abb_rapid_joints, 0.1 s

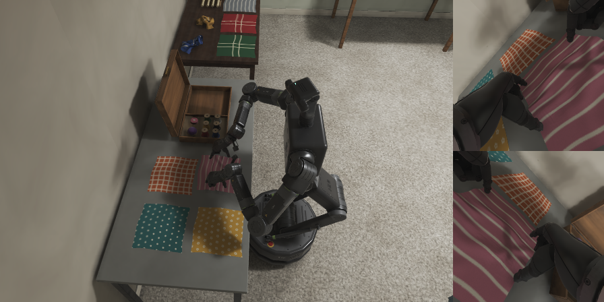R joints 67 41 -90 119 29 -74 76, 434 -95 836, 1 1 -100, 98 17 1, 66, tips 15 -8 124, 15 101 125, 7 44 74, -10 40 66, -21 39 60. L joints 38 33 -53 118 21 -84 48, 438 98 836, 1 0 -100, -98 21 -1, 66, tips 15 8 124, 15 -102 125, 6 -43 75, -10 -40 66, -21 -39 60. Torso joints 293. Base. Camera 285 1045 2336, 6 -62 -78, -100 -7 -2
T_ROB_R: MoveAbsJ [67.2,40.6,-89.5,119.2,29.4,-73.8,76.1], vmax, fine, tool0;
T_ROB_R: g_MoveTo 66.0;
T_ROB_R: Set_thumb [15.2,-8.5,123.9];
T_ROB_R: Set_index [15.0,101.5,125.1];
T_ROB_R: Set_middle [6.5,43.7,74.1];
T_ROB_R: Set_ring [-9.6,40.3,65.7];
T_ROB_R: Set_little [-21.3,39.3,59.7];
T_ROB_L: MoveAbsJ [37.5,33.1,-53.5,118.4,21.3,-83.9,48.4], vmax, fine, tool0;
T_ROB_L: g_MoveTo 65.9;
T_ROB_L: Set_thumb [14.6,8.3,124.0];
T_ROB_L: Set_index [14.9,-101.9,124.8];
T_ROB_L: Set_middle [6.3,-43.4,74.5];
T_ROB_L: Set_ring [-9.7,-40.2,66.1];
T_ROB_L: Set_little [-21.0,-39.1,59.6];
Set_torso [293.5];
Set_base [0.0,0.0,0.0];

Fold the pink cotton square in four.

T_ROB_R: MoveAbsJ [66.0,40.7,-90.0,118.9,27.9,-73.2,76.6], vmax, fine, tool0;
T_ROB_R: g_MoveTo 66.1;
T_ROB_R: Set_thumb [14.8,-9.2,124.1];
T_ROB_R: Set_index [15.1,101.5,125.3];
T_ROB_R: Set_middle [6.5,44.0,73.9];
T_ROB_R: Set_ring [-9.7,40.4,65.8];
T_ROB_R: Set_little [-21.2,39.2,59.8];
T_ROB_L: MoveAbsJ [36.7,33.0,-53.9,117.7,20.8,-82.9,48.4], vmax, fine, tool0;
T_ROB_L: g_MoveTo 65.3;
T_ROB_L: Set_thumb [14.7,8.1,124.1];
T_ROB_L: Set_index [15.0,-102.0,124.5];
T_ROB_L: Set_middle [6.3,-43.3,74.5];
T_ROB_L: Set_ring [-9.8,-40.4,65.4];
T_ROB_L: Set_little [-21.6,-38.8,59.7];
